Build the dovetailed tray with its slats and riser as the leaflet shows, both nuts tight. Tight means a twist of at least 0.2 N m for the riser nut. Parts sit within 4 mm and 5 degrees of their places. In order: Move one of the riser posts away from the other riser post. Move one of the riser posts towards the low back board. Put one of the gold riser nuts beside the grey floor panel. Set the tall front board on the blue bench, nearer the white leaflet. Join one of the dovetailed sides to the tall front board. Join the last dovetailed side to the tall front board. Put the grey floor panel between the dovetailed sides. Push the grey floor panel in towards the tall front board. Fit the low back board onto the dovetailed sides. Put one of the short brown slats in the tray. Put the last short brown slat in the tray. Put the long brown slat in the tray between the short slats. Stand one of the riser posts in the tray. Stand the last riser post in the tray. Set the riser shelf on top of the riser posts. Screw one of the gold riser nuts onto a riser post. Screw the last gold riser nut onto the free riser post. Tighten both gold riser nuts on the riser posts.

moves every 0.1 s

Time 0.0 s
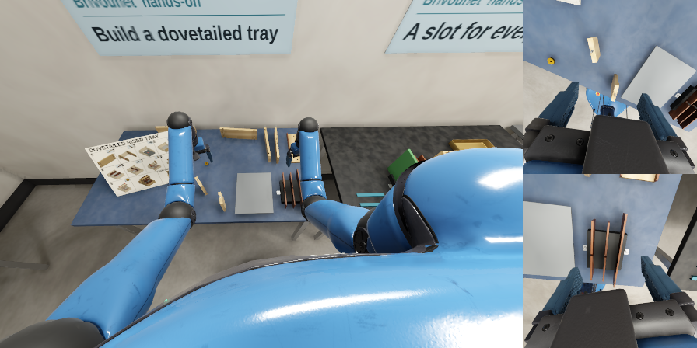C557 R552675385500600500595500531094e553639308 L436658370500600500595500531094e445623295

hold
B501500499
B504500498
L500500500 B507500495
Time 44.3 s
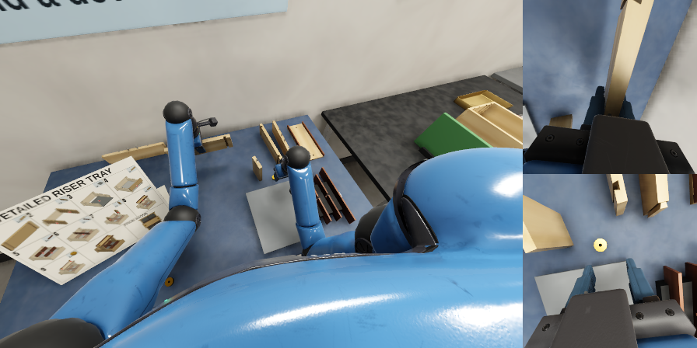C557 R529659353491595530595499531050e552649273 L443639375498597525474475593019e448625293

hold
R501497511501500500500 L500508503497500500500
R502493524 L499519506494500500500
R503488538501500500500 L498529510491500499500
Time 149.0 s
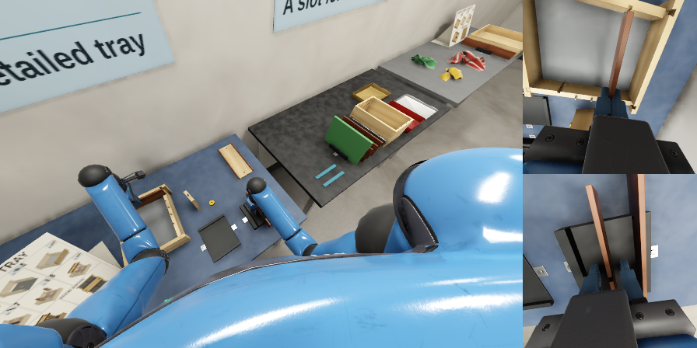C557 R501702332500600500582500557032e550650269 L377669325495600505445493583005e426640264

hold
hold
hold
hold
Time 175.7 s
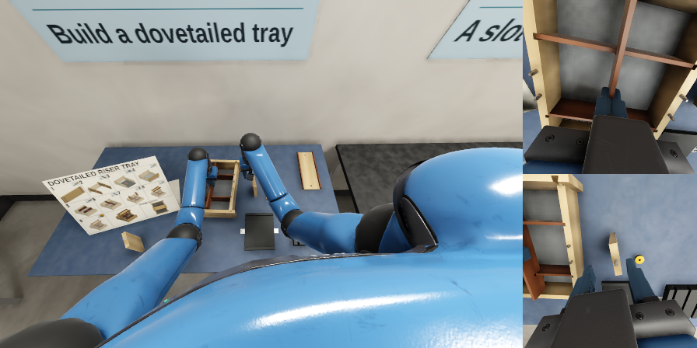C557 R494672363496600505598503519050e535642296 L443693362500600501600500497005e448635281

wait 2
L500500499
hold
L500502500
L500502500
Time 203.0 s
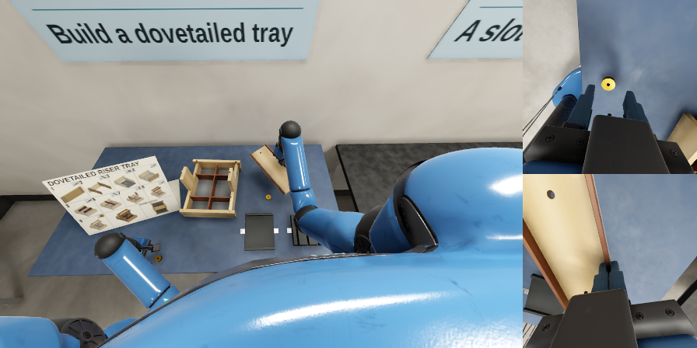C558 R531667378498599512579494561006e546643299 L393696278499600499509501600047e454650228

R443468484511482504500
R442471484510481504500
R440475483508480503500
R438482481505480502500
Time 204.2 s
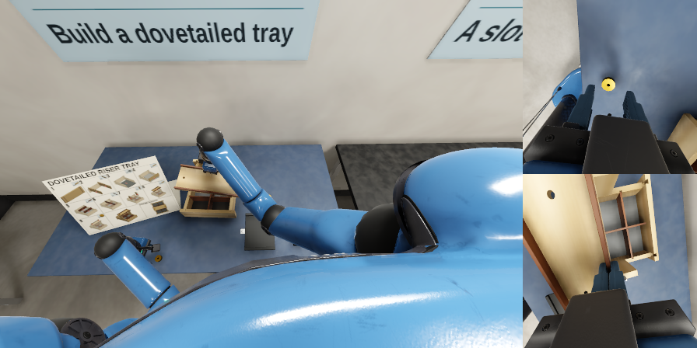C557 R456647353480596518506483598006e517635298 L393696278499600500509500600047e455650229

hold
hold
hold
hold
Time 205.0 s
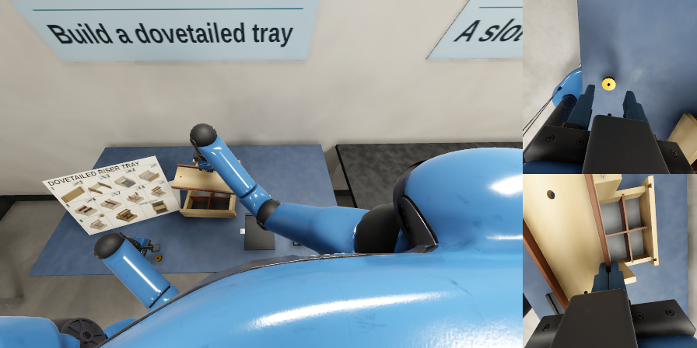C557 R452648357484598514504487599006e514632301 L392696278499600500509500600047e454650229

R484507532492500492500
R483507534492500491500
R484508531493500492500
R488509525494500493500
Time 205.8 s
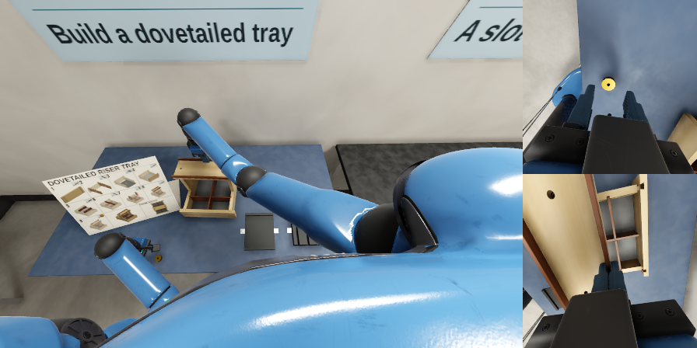C557 R443657373500600500503500600006e500609318 L393696278499600500509500600047e454650229

hold
hold
hold
R501501500
R501502500
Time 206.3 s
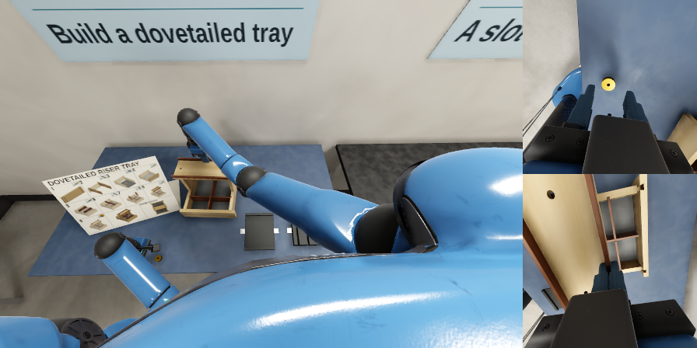C557 R444657373500600500503500600006e500609318 L393696278499600500509500600047e455650229

R501502500
R500502499
R500502499
R501503499
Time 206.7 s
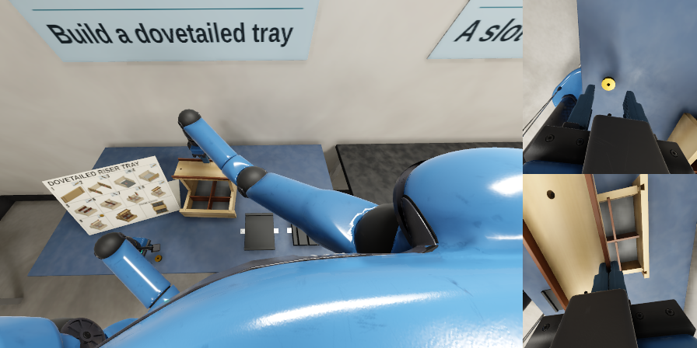C557 R443658373499600500503500600006e500610318 L393696278499600500509500600047e454650229

hold
hold
hold
R501498500500499497500
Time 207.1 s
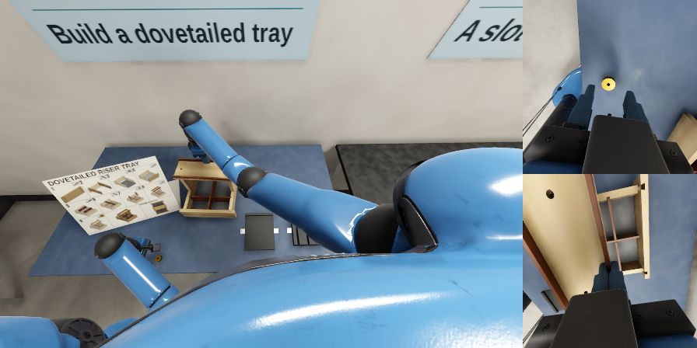C557 R443659373498600500503500600006e501610318 L393696278499600500509500600047e454650229

R503497500500499496500
R501497500
R500499501
R498499501
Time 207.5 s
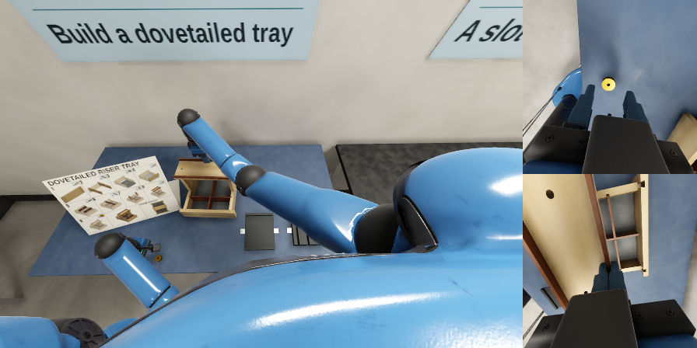C557 R444658374501600500503500600006e500608318 L393696278499600500509500600047e454650229

R498499501
R498499499
R499500498
R500500497
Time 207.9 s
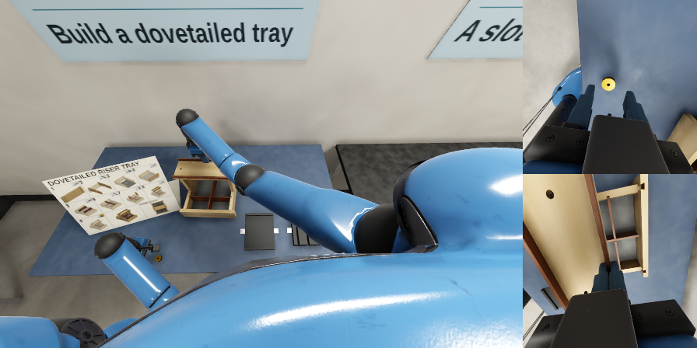C557 R443658374501600500503500600006e499608318 L393696278499600500509500600047e454650229

R501500497
R503500498
R503500499500500499500
R501502501
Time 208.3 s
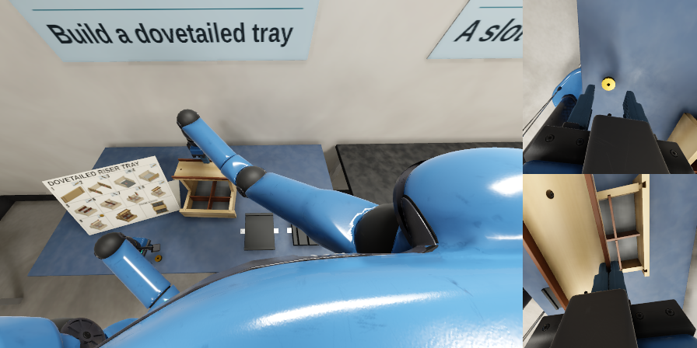C557 R444658373501600500503500600006e500609318 L393696278499600500509500600047e454650229

R500504501
R500504501
hold
hold
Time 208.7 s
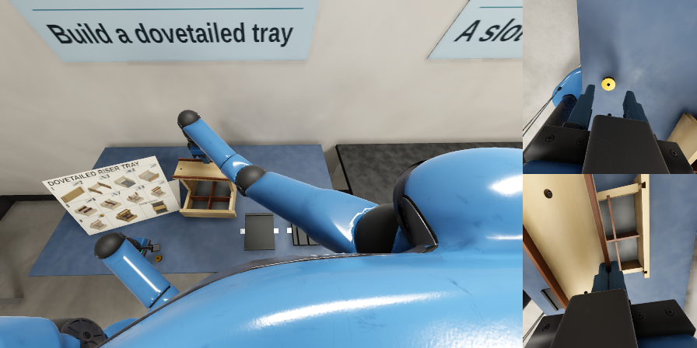C557 R443659373501600499503501600006e500609318 L393696278499600500509500600047e454650229

R501500499
hold
hold
R502497500500500496500
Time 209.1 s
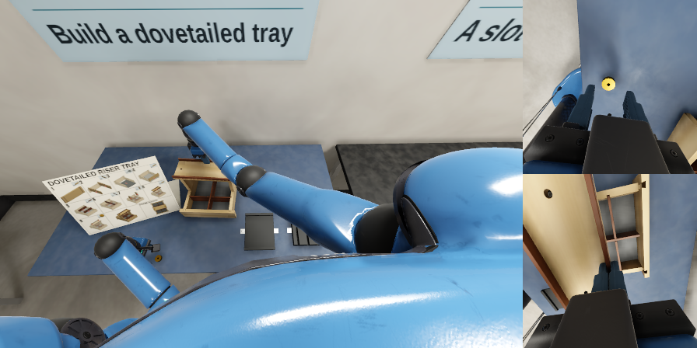C557 R444659373501600499503500600006e500609318 L393696278499600500509500600047e454650229

R504495500500500494500
R502496501500500495500
R500499503
R498500503
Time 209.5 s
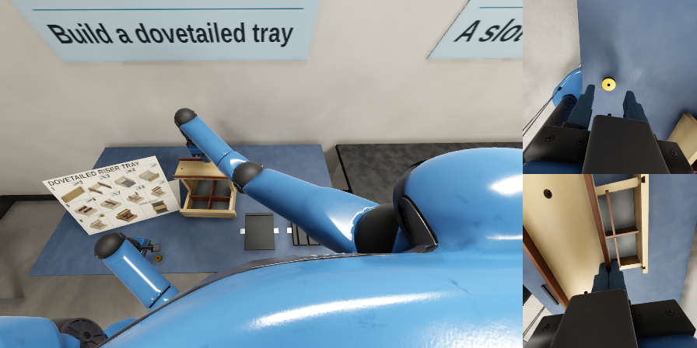C557 R444658374506600499503501600006e498606319 L393696278499600500509500600047e455650229

R497500501
R497500499
R498500497
R500500496
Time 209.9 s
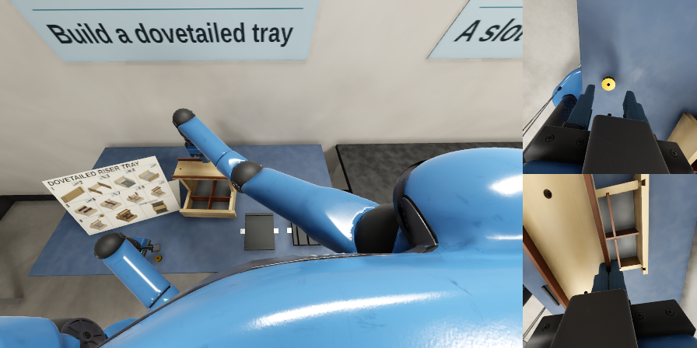C557 R443657373506600499503500600006e497604319 L393696278499600500509500600047e454650229

R502500496
R503500497
R504501498
R502503501
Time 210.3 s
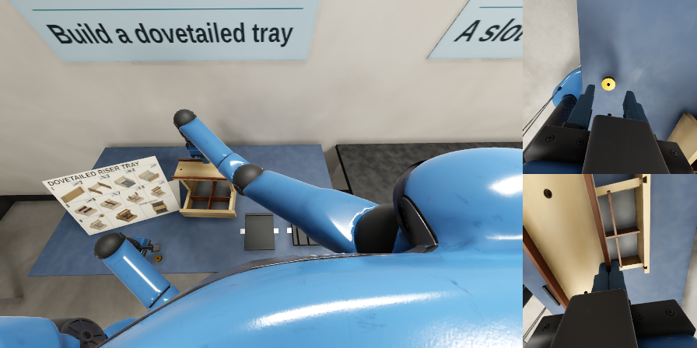C557 R444658373506600499504500600006e498607318 L392696278499600500509500600047e454650229

R500505503
hold
hold
hold
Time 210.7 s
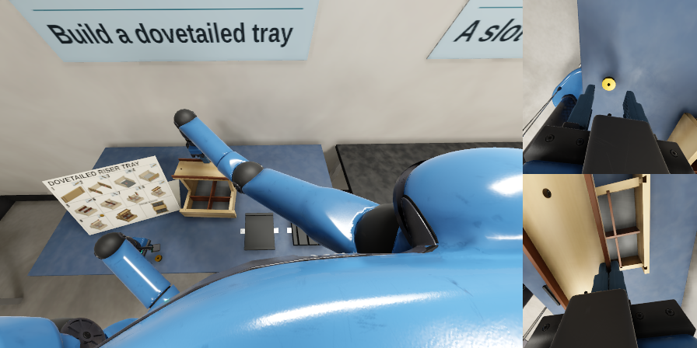C557 R444658373506600499504501600006e498605319 L393696278499600500509500600047e454650229

R503500500501499498500
R505498501501499496500
R503498502
R499499504
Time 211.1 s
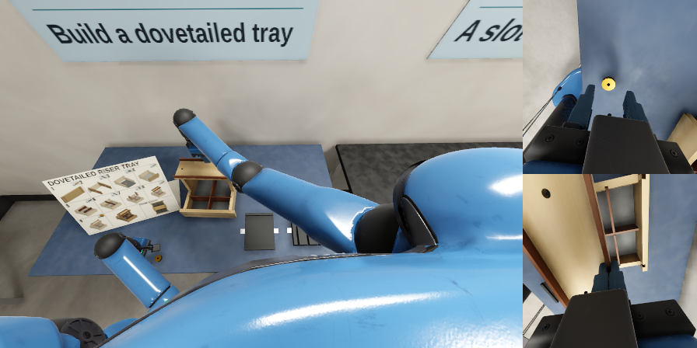C557 R445658374509600499503501600006e497605319 L393696278499600500509500600047e454650229

R497500503
R496500501
R496500499
R497500497
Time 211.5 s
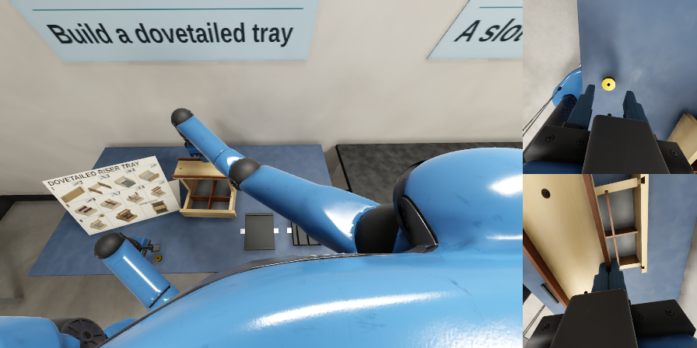C557 R443658374509600499503500600006e496602320 L393696278499600500509500600047e454650229

R499500495
R502500494
R505500495
R506500498
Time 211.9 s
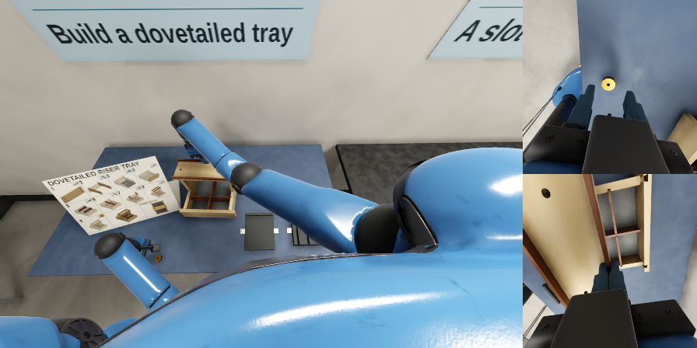C557 R444657372509600500503500600006e497605318 L393696278499600500509500600047e454650229

R503503502
R500505504
R499504503
hold
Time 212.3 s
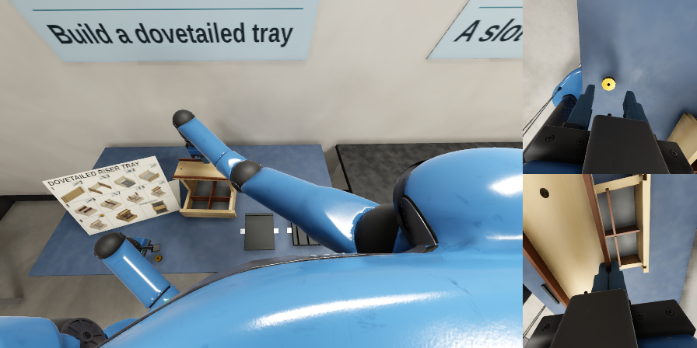C557 R444659373509600499503501600006e497604319 L393696278499600500509500600047e454650229

hold
hold
L501507499
L502516498
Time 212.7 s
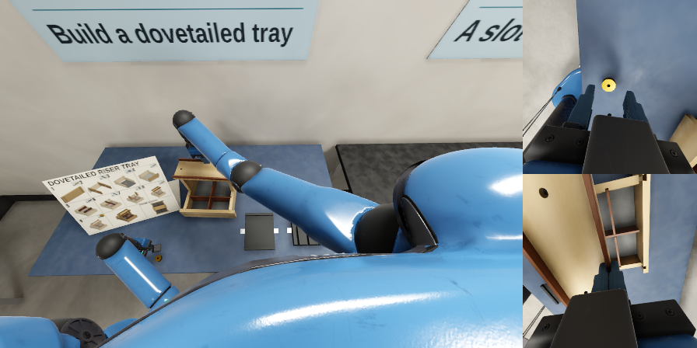C557 R444659373509600499503500600006e497604319 L393698278499600500509500600047e455650229

L502523498
L502526499
L502522500
L501515500
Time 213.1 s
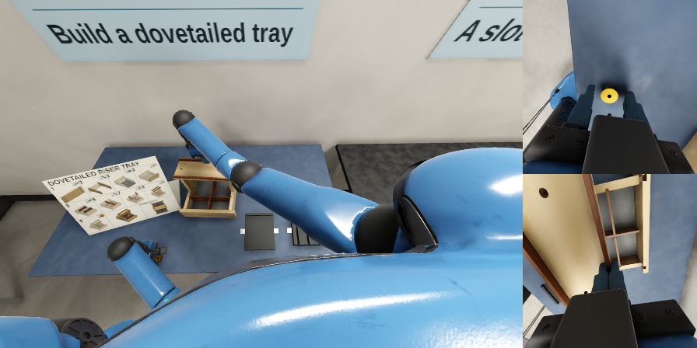C557 R444659373509600499503500600006e497604319 L394707277500600499509501600047e456650227

L500508500
hold
hold
L500499500501499500460
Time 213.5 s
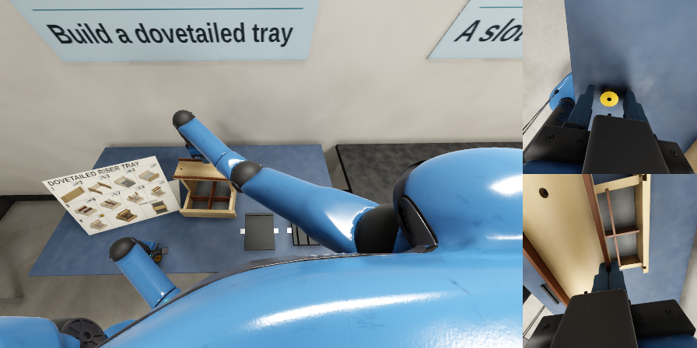C557 R444659373509600499503500600006e497604319 L394709277499600500509500600047e456650227

L500500499500499500460
L500500500500500500460
hold
L500499500500500500460
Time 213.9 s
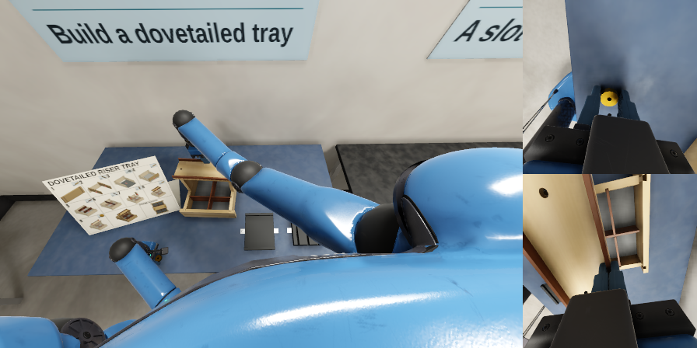C557 R444659373509600499503500600006e497604319 L394709277499600500508500600026e456650227

L500500500500500500470
L500500500
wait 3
L501487502500498500500
L502473507500494500500
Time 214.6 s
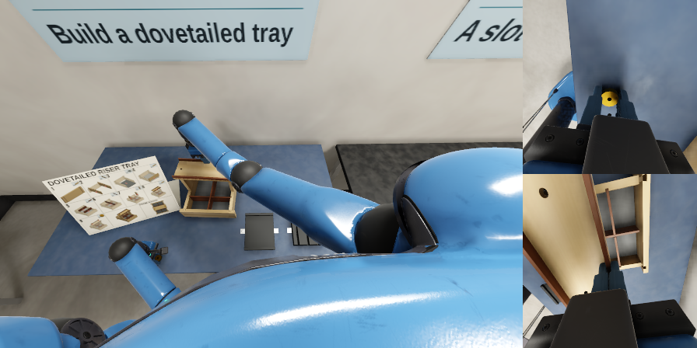C557 R444659373509600499503500600006e497604319 L394707278499600500507500600026e456650227

L507463520500484500500
L511458534500473500500
L514457541501467500500
L514457543503465500500
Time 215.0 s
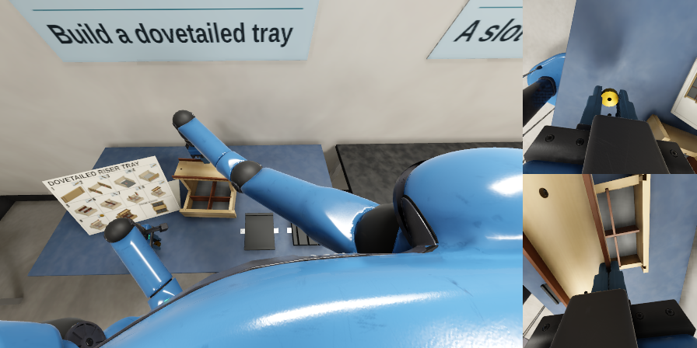C557 R444659374509600500503500600006e497604319 L397692288498600500477500597026e450650233

L514456544507465502500
L513456545512465503500
R501500499 L513456546516465502500
L513456546517466500500
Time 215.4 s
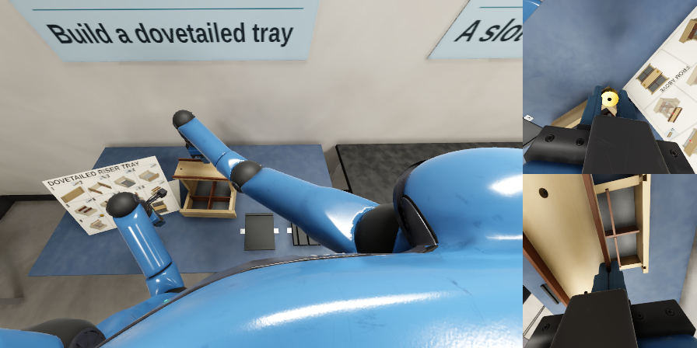C557 R444659373509600499503500600006e497604319 L403673308492599511431486571026e445649241

L514457547517467497500
L514460547516468494500
L513468545512473493500
L512478543508478492500
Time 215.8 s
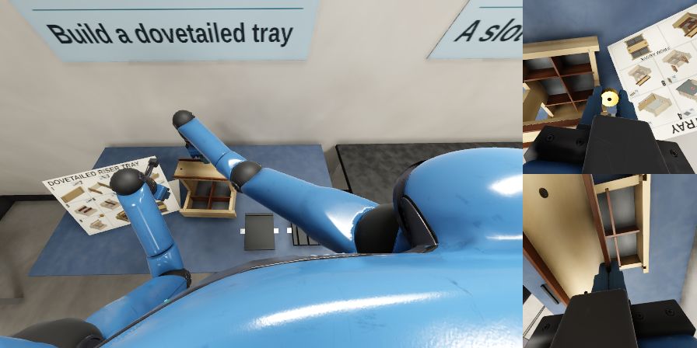C557 R444659373509600499503500600006e497604319 L410653331487594530404480520026e442646255

L511487542504483492500
L511492541501486493500
L510495535499489494500
L508496526499492495500
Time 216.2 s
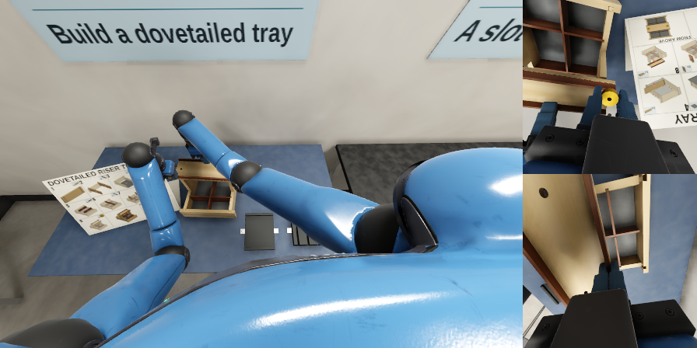C557 R444659373509600499503500600006e497604319 L415649349490595530401490497026e439640270

L504498513499496497500
L501499503
hold
hold
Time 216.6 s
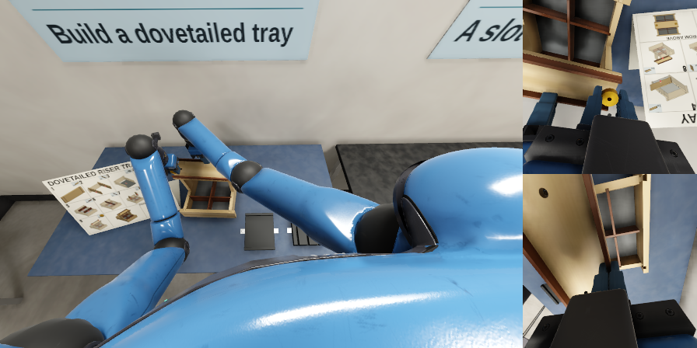C557 R444659373509600499503500600006e497604319 L416648353491596528400493494026e439638274

hold
R500500499500499499500
hold
R500500499500499499500
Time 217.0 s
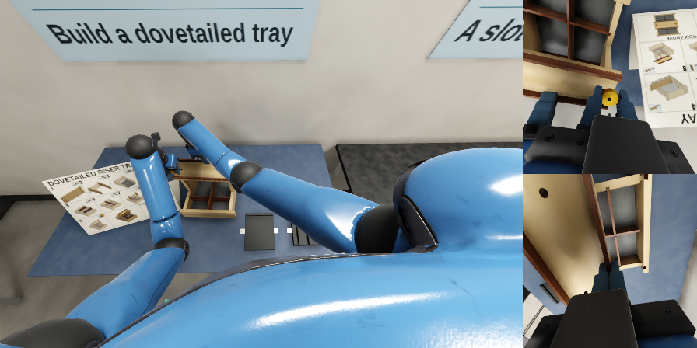C558 R444659373510600500502500600006e497604318 L416648353491596528400493494026e439638273

hold
hold
hold
R500502500500500498500
R500506500500500497500
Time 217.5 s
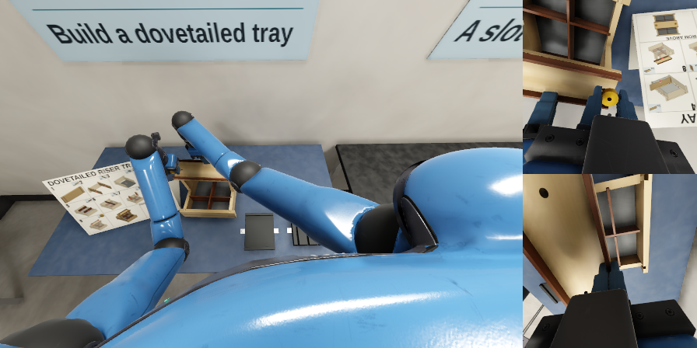C557 R444659373510599500502500600006e496603319 L416648353492595528400493494026e439638273

R499508500
R500508499
R501504499
hold
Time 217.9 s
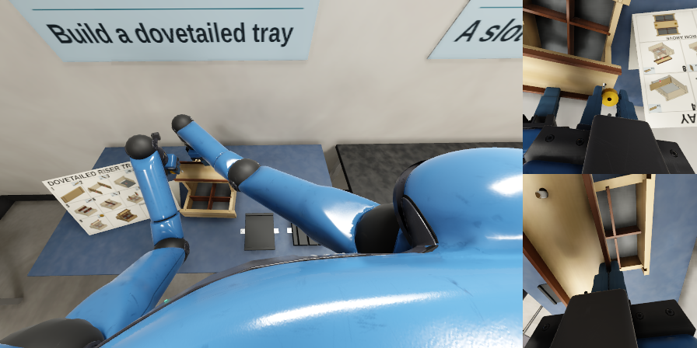C557 R444663373512599500502500600006e495602319 L416648353492596528400493494026e439638273

hold
hold
R500501499500500500528
hold
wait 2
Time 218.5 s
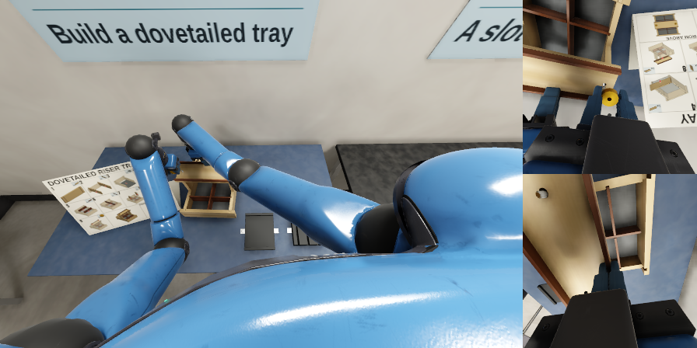C557 R444663373512599500502500600006e495602319 L416648353492596528400493494026e439638273

hold
hold
hold
R500501500
R500499500
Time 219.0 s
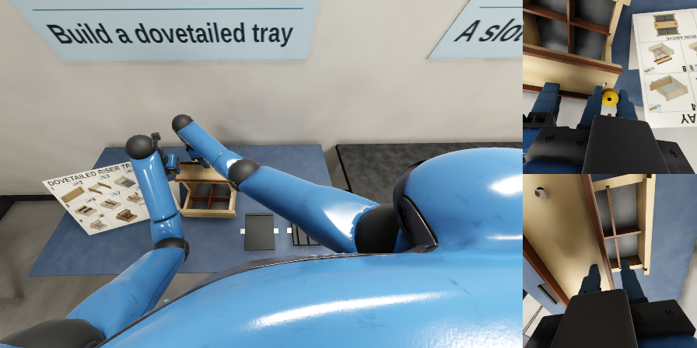C557 R444663373512599500502500600033e495602319 L416648353491595528400493494026e439638273

R500489500
R502479500500499500512
R512478497500497501500
R524482493501494502500
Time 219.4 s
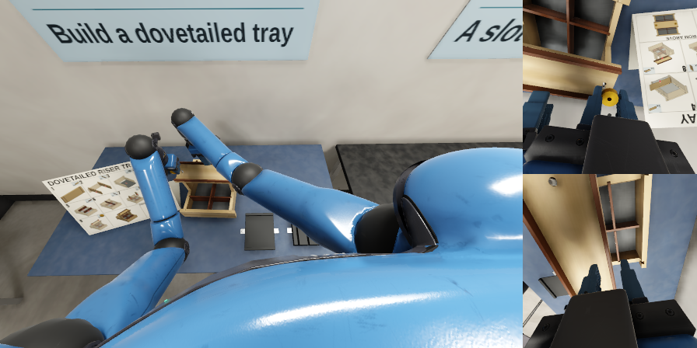C557 R448655372511599500499500600034e498606318 L416648353492596528400493494026e439638273

R529486491502492503500
R529492492506492506500
R529498494509492509500
R530500493510491509500
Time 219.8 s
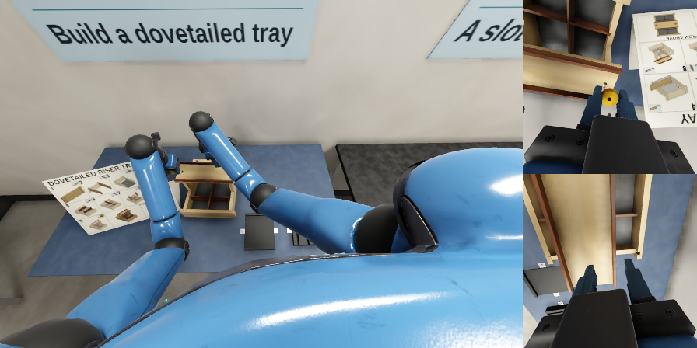C557 R460652369499599512486488598046e509624310 L416648353492596528400493494026e439638273

R536501490510490508500
R547504487509487505500
R552514485505486501500
R550527484499487497500
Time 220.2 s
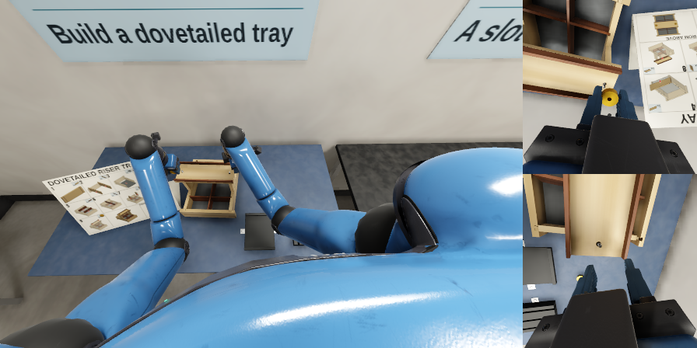C557 R480657363490597521469477592046e527639298 L416648353492595528400493494026e439638274

R546538485494487493500
R542544486491488491500
R540546485489489492500
R539546485489489494500
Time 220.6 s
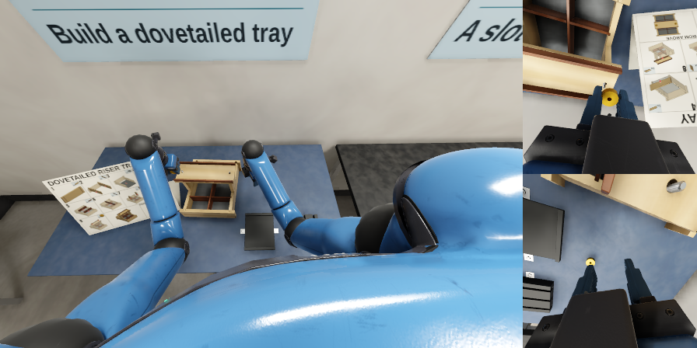C557 R497674357498600508453492588046e538645290 L416648353492595528400493494026e439638273

R538544486492489496500
R536542488496490499500
R529535490499492500500
R521524493500494500500
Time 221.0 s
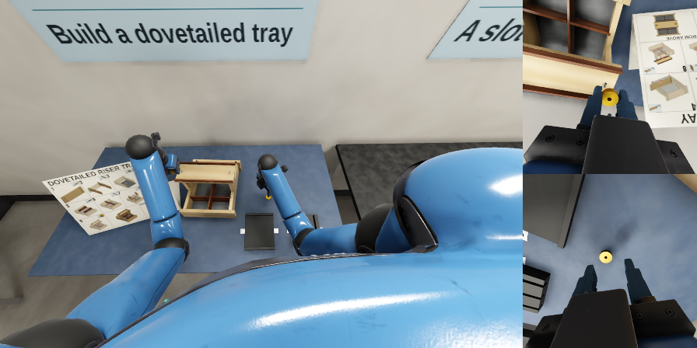C557 R513693352501600499439501579046e546648282 L415648353491595528400493494026e439638273

R512513496500496500500
R504506498
R500501500
hold
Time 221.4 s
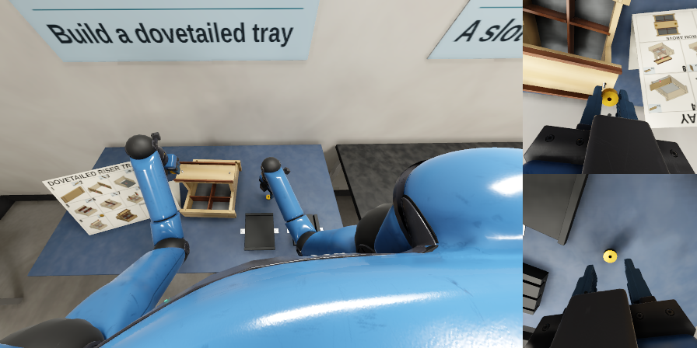C557 R516696351501600499437501577046e548648279 L416648353492596528400493494026e439638273

hold
R500507500
R500516500
R500522500
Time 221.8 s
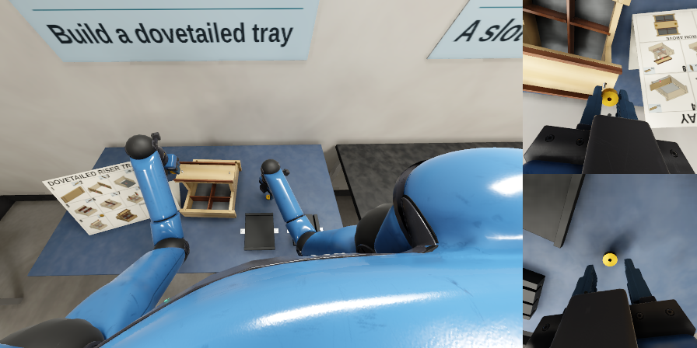C557 R515701351501600499437501577046e548649279 L416648353491595528400493494026e439638273

R499525500
R500522500
R500516500
R500508499
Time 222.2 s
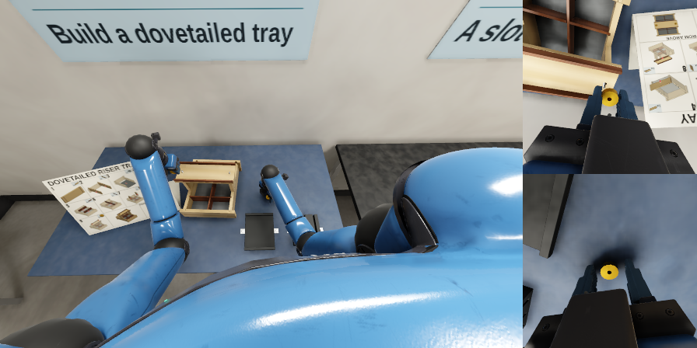C557 R515709351501600499437501577046e548649279 L416648353491596528400493494026e439638273

hold
hold
R500500500500500501460
R500500500500500500460
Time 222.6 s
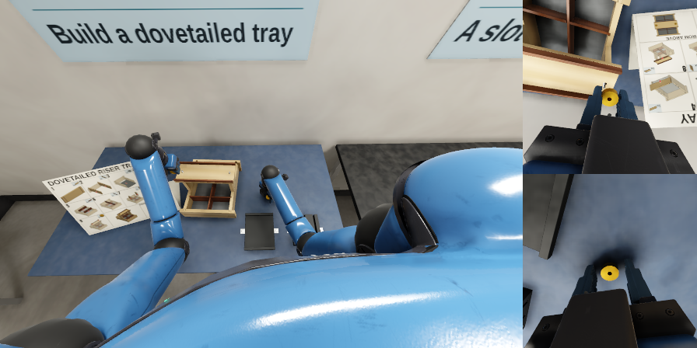C557 R515709351500600499437500577046e548649279 L416648353491595528400493494026e439638273

R500500500500500500460
hold
hold
hold
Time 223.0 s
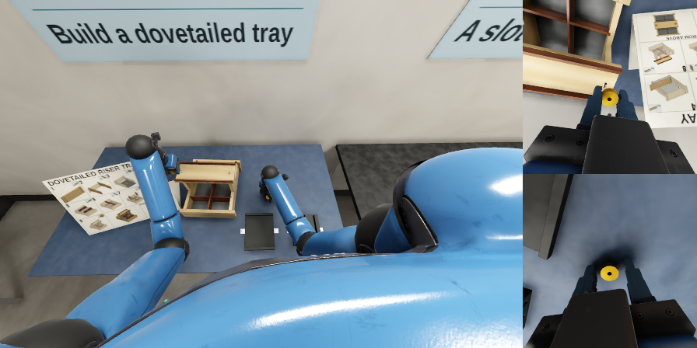C557 R515710351500600499437500577046e548649279 L416648353491595528400493494026e439638273

hold
R501499500500500500461
hold
R500500500
hold
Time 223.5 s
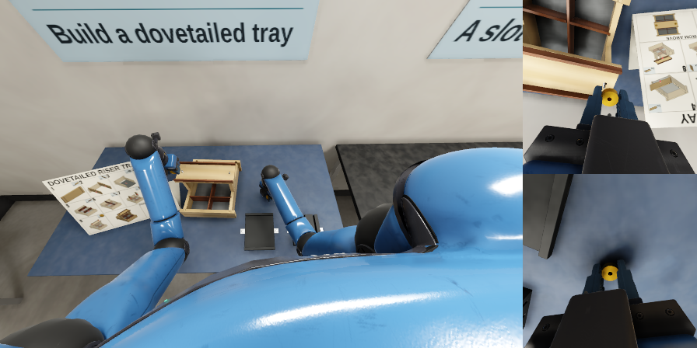C557 R515709351500600499437500577024e548649279 L416648353491595528400493494026e439638273

hold
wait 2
R500497499 L500497500
R500491499e500492499 L500491500e500492499
R500483500e500483500 L500483499e500483499
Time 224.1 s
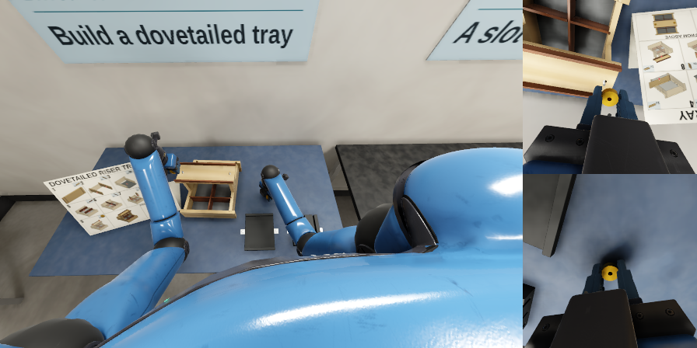C558 R515709351500600499437500577024e548650278 L416648353491595528400493494026e439639273

R500477500e500479500 L500477499e500479500
R500474499e500480500 L500475499e500479502
R500476500e500480500 L500476500e500479501
R500480500e500480500 L500480500e500480500
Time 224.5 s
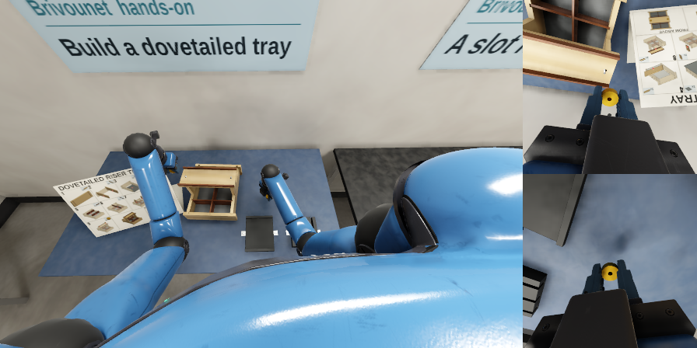C557 R515707351500600500437500577024e548649279 L415646353491595529400493494026e439638274

R500485500e500480500 L500485500e501482497
R500492500e500486500 L500492500e501488496
hold
hold
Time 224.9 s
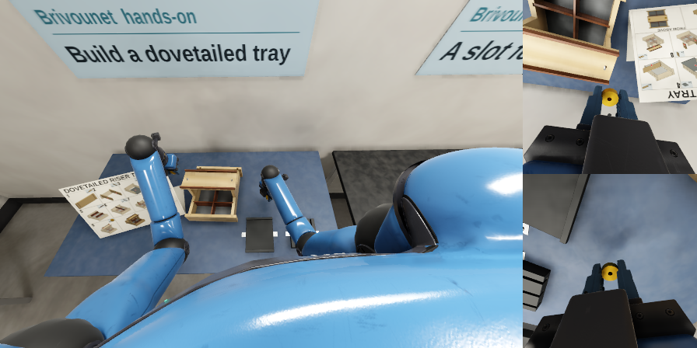C557 R515710351500600499437500577024e548649279 L415649353491595528400493494026e439638273

hold
hold
R493490501500494500500 L501506503497500499500
R484478503500486500500 L501514507494500498500
